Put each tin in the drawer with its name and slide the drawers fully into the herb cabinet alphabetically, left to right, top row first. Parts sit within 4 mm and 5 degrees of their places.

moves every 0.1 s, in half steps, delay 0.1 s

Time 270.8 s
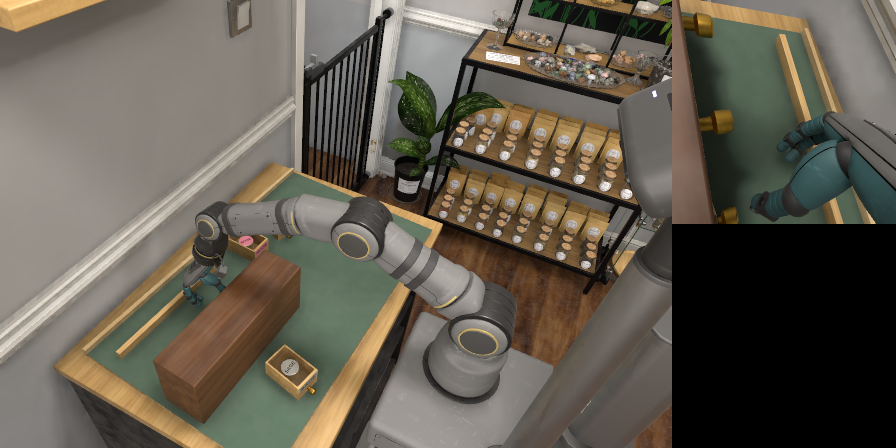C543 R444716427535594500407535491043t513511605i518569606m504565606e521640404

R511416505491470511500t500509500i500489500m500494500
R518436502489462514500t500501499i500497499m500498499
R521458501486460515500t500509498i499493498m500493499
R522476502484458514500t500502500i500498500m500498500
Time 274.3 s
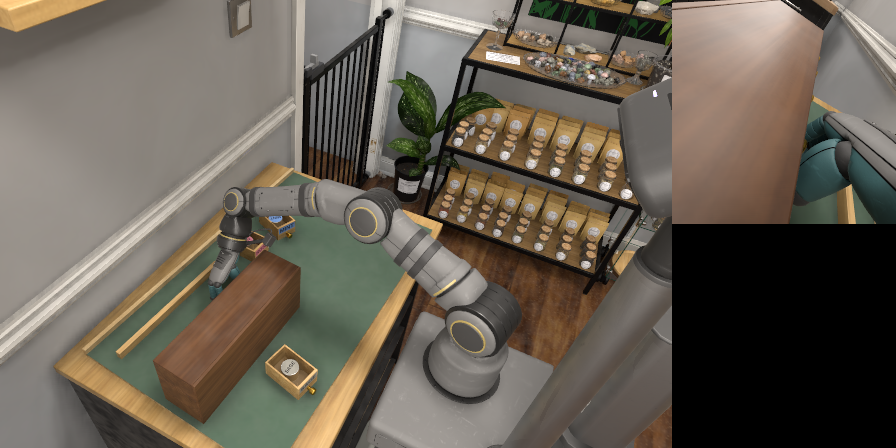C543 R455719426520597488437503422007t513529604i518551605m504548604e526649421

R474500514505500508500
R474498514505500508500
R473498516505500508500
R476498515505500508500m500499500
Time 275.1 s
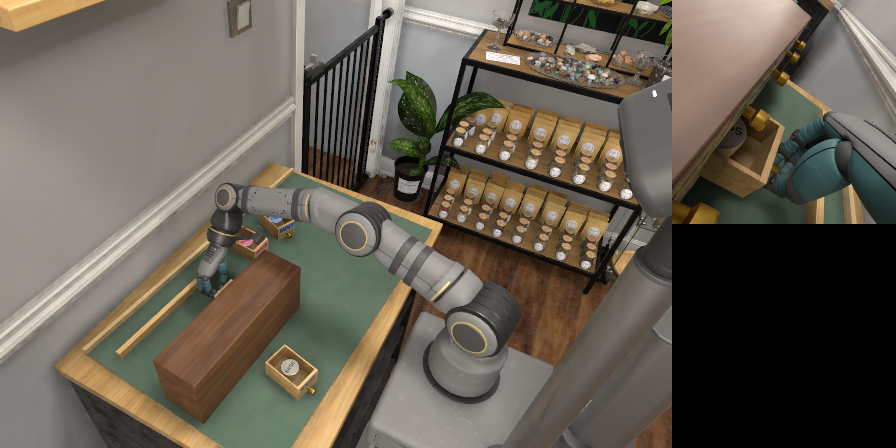C543 R447719431512599493437502422006t513529604i518550606m504546604e523657420

Rt501503500i500496499
Rt501505498i500494498
Rt501508498i500493498m500499500
R501498498499500497500t501506498i499494498
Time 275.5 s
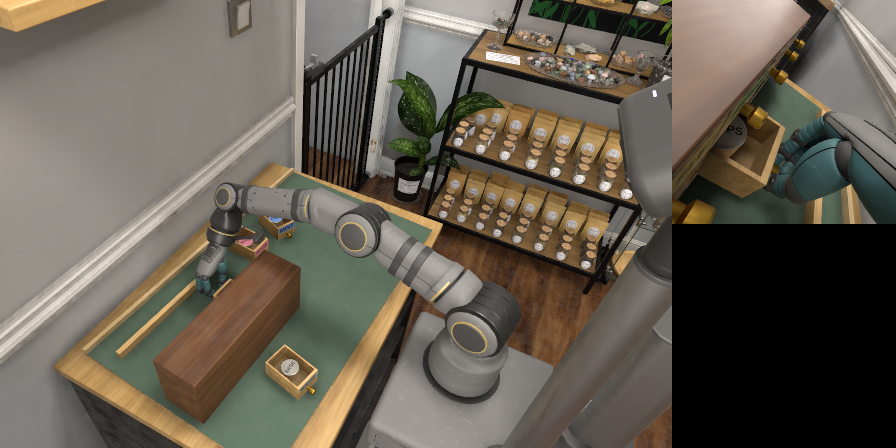C543 R447719431512599493437502422008t513529604i518550605m504547604e523657420

R504500498499500494500t501507498
R508500495495498492500t501506498
R510500495495498490500m500501500
R510500495494498491500t502505499i500495499
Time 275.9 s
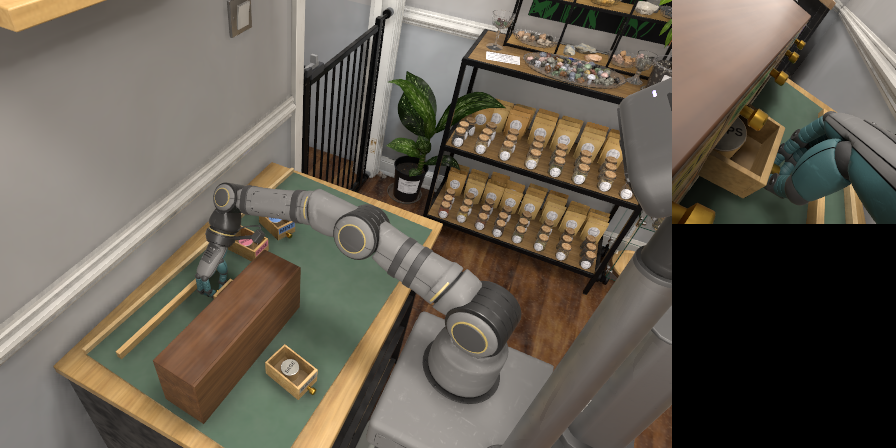C543 R448719430515599492437503422007t512529604i517550605m504546604e522659420

hold
Rt502506499i500494498
hold
Rt501504499i500496498
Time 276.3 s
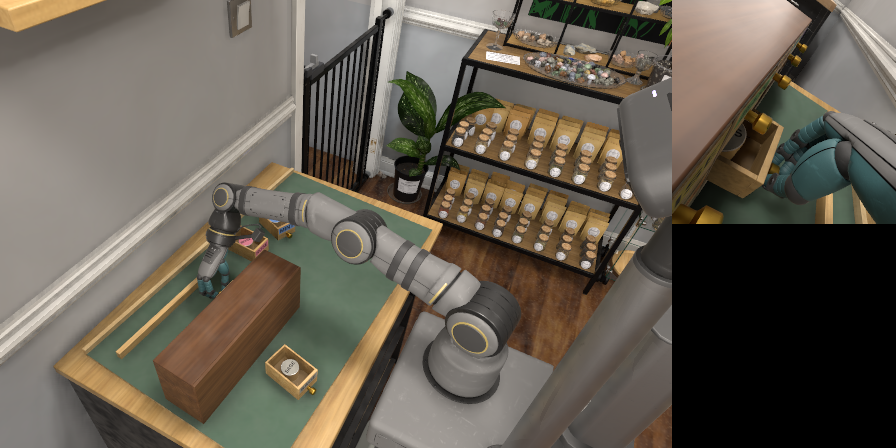C543 R449719430518598490438504422007t513529604i518550605m504547604e521661419

Rt501503499i500497499m500501501
Rt501502499
hold
R500498500t501503499
R496498502502502504500t501505499i500495499m500499500
R493498503505502508500t501507498i500494498m500498499
R491498506505502510500
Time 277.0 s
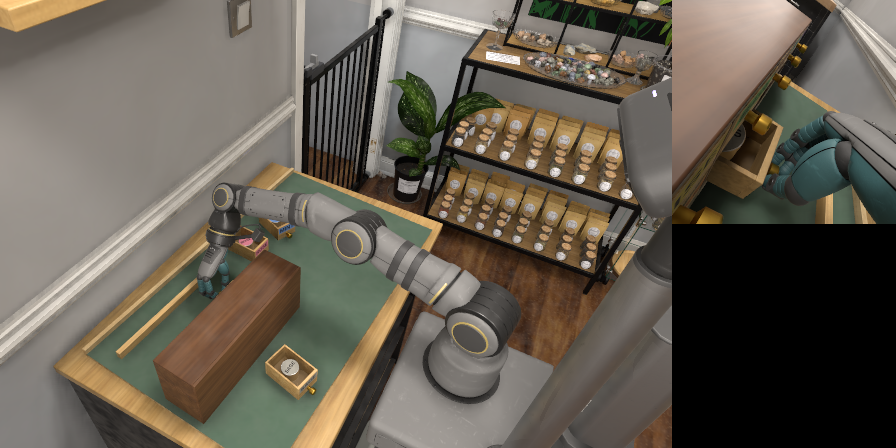C543 R448720430517598490437503422008t513528604i518550606m504548605e522659420

R491498506505500510500i499494498
R492498505505500508500t501505499i499495499
R495498504m500501500
hold
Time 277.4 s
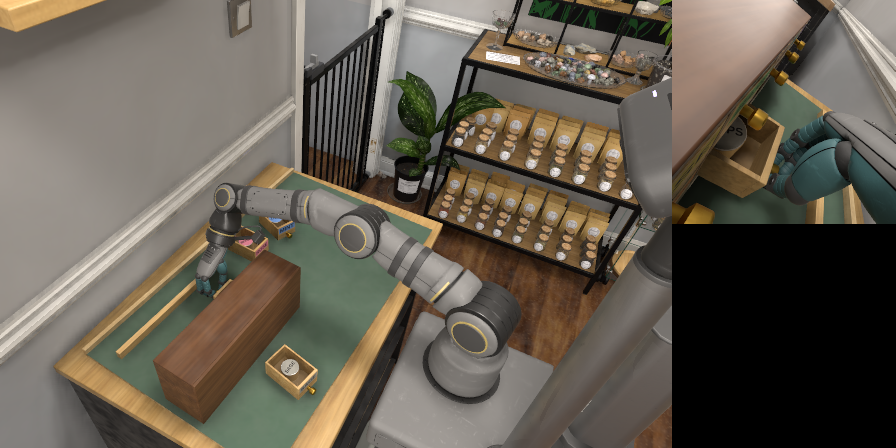C543 R447719431512599493437502422007t513529604i518550606m504546604e523657420

Rt501504499i500496498
Rt501503500i500496499m500501501
Rt501502500i500497499
Ri500498499
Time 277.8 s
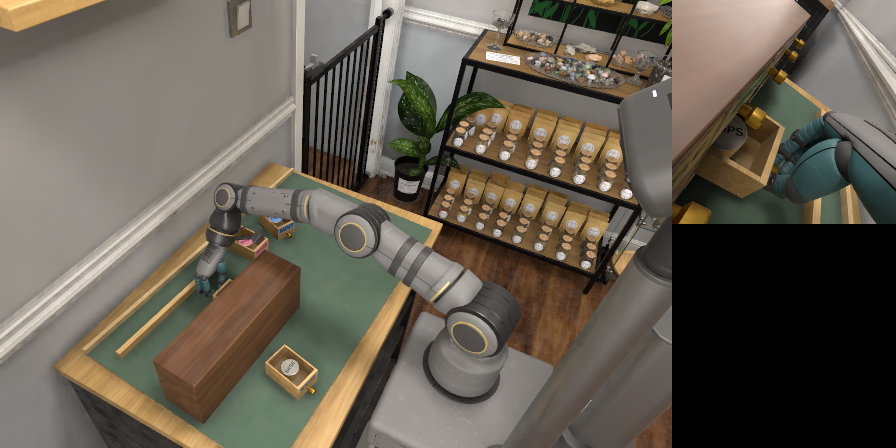C543 R446719431512599494437502422008t513528605i518550606m504548605e523657420

Rt500501500i500499500
Rt500500499i500501500m500500499
R500498500t500499499i500501500m500501499
Rt500498499i500502499m500502499
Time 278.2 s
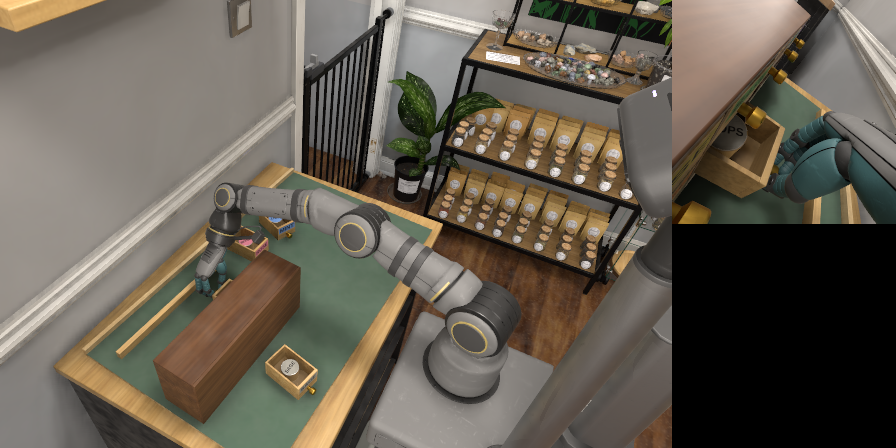C543 R446719431512599494437503422009t513528605i518551606m504548605e523657420

Rt500497500i500503500m500503500
Rt500495500i500505500m500506500
Rt500490500i500510500m500511501
Rt500489500i500511500m500513501
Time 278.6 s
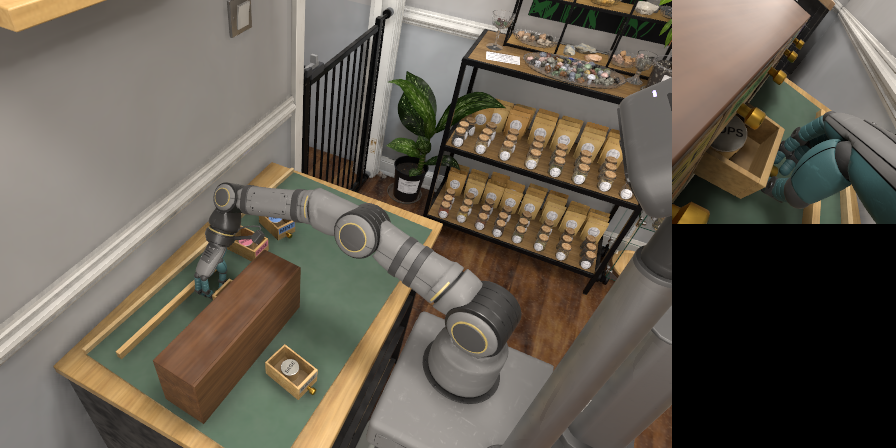C543 R446719431512599494437502422015t512525604i518554606m504551604e522657420

hold
Rm500506500
hold
Rm500501500
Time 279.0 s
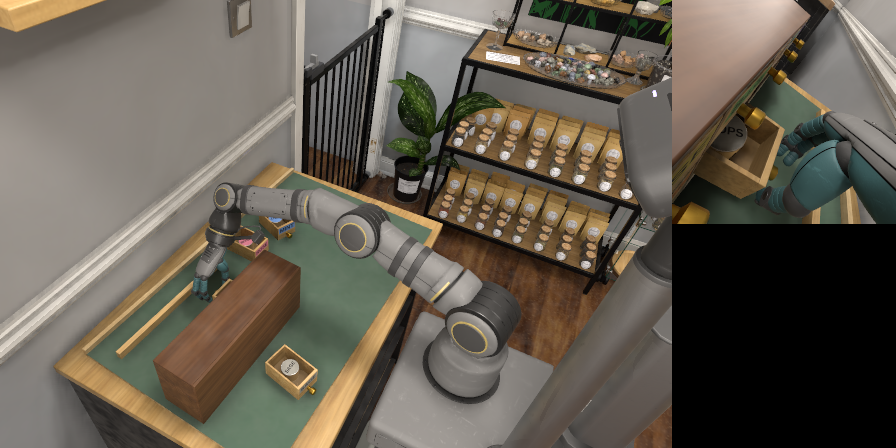C543 R446719431512599494437502422037t512514604i518565606m504564605e522657420

hold
R502498501499500502500
R500494500498504503500
R497488501494508506500
R491480499487518508500
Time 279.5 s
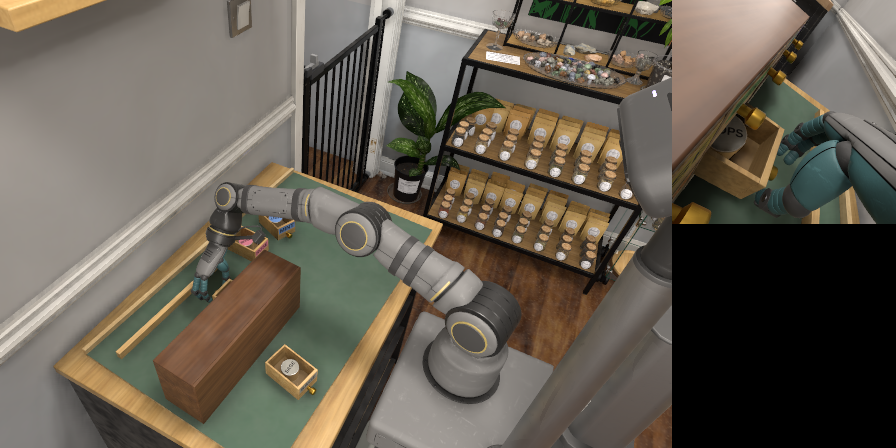C543 R446719431510599492435501424038t512514604i518565606m504565605e523655420

R488472497481526514500
R488466497476532515500
R488462497473534516500
R491464496471534512500
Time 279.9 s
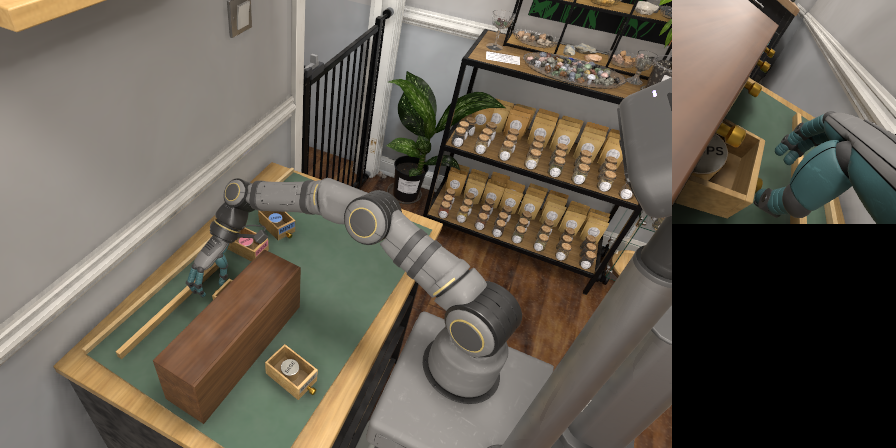C543 R444714430501598481426488434038t512514604i518565606m504565605e527651423

R494466494468534508500
R503472492469530499500
R512478489470524490500
R521492485475514479500
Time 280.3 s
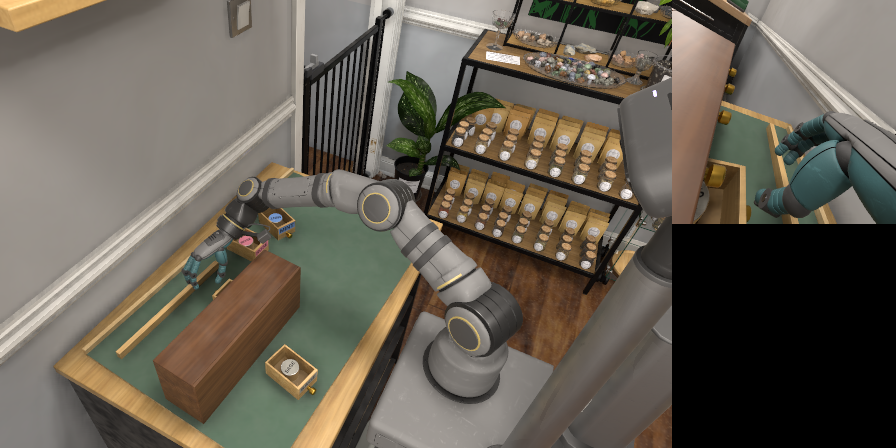C543 R443708428493592463414475455038t512514604i518565606m504565605e533645426

R528504482477506473500
R524520485485502476500
R517532492491500485500
R509534497495500492500
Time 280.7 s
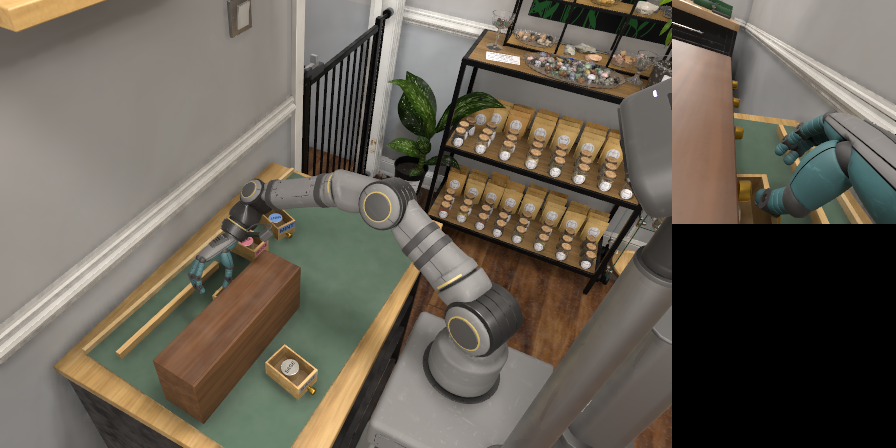C543 R448710425503588453410482461038t512514604i518565606m504565605e533646426

R506532499
R507522497498498496500
R509510494498500496500
R512502493498500496500
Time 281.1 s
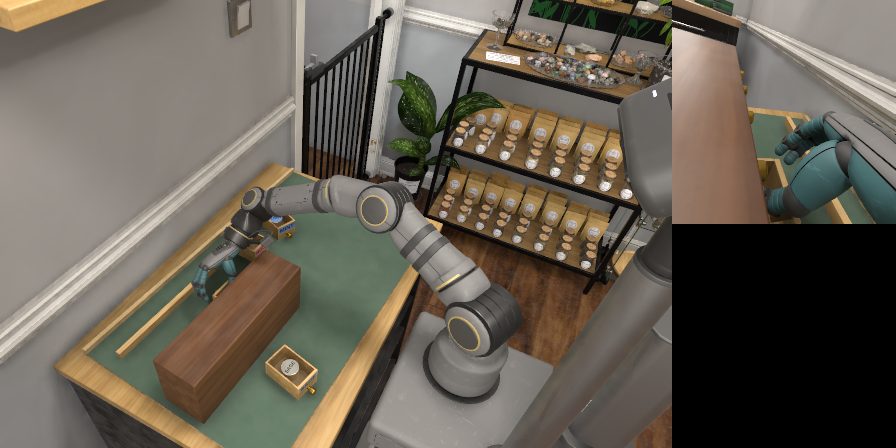C543 R449715425505587452410484460038t512514604i518565606m504565605e532648427

R510500495498500496500
R507500497
hold
hold
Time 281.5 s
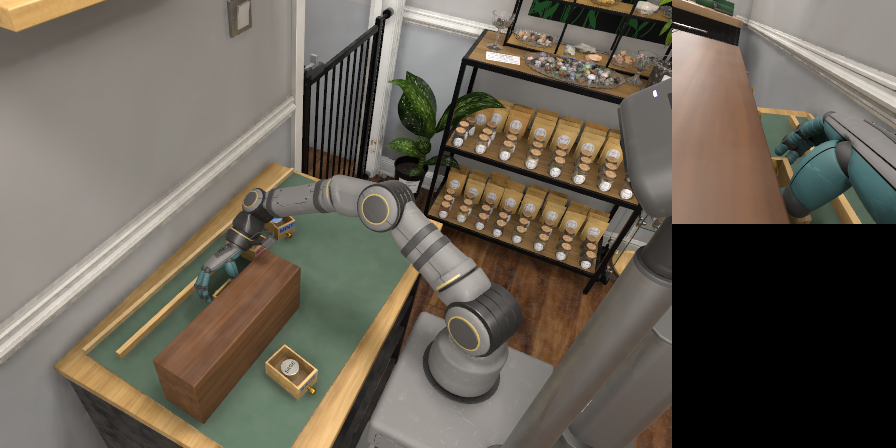C543 R450715424507587451409485460038t512514604i518565606m504565605e533647427

hold
R495496504502500504500
R488490507504500505500
R487474508504500505500
R486462507505502503500
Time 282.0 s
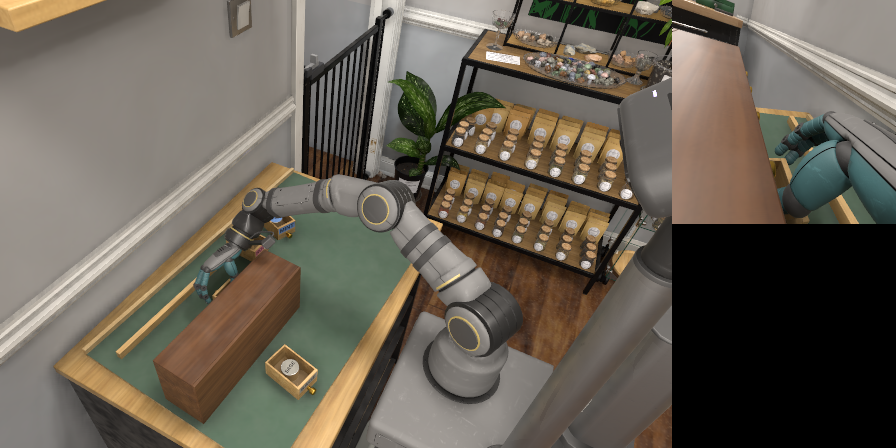C543 R449715424506587451410484460038t512514604i518565606m504565605e533647427

R478460512512510503500
R466470519521520501500
R457490527528528501500
R453510529529534500500
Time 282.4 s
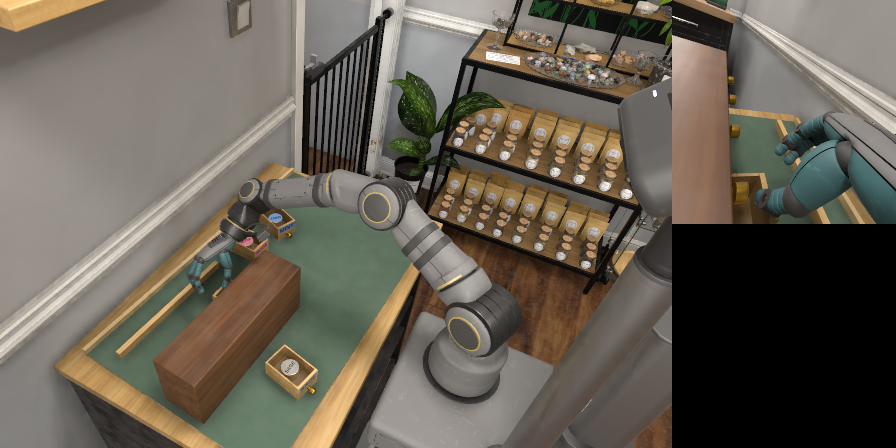C543 R445709426502590457408485464038t512514604i518565606m504565605e532644425

R458532525524532496500
R468548520518528495500
R482552512510520495500
R491544506507512497500
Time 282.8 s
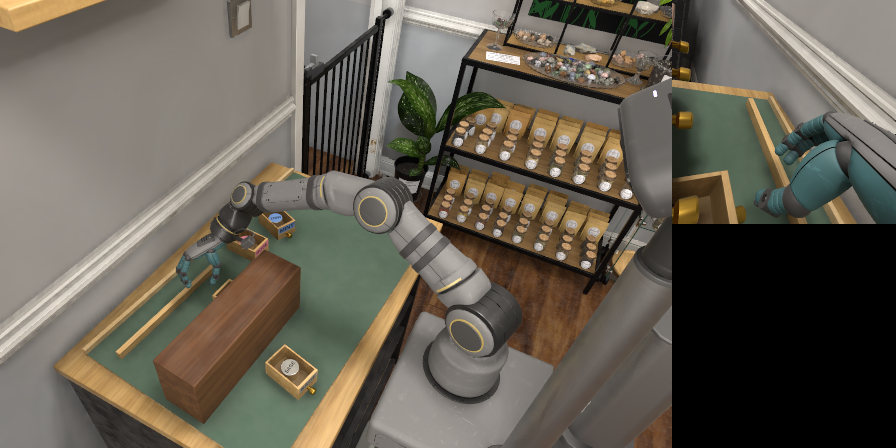C543 R437714431498596472402492481038t512514604i518565606m504565605e529644421

R498528503504506498500
hold
hold
hold
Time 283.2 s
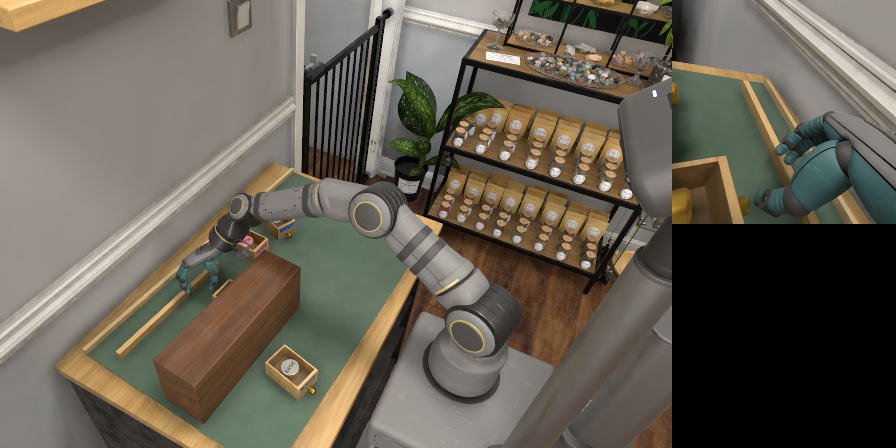C543 R437719432498596474401494485038t512514604i518565606m504565605e528645421

R515500491493500488500
R530504484488502478500
R545506474480502468500
R552508474480500465500
